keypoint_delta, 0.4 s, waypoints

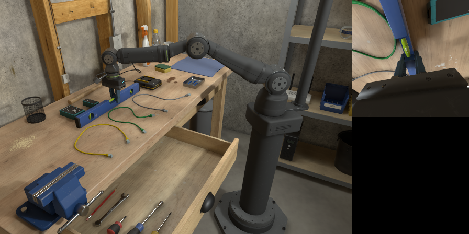R -303 613 1222, 0 100 0, -88 0 48, 22. Camera 800, 0 50 86, 100 0 0

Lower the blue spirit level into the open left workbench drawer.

R501484499481499510519499489
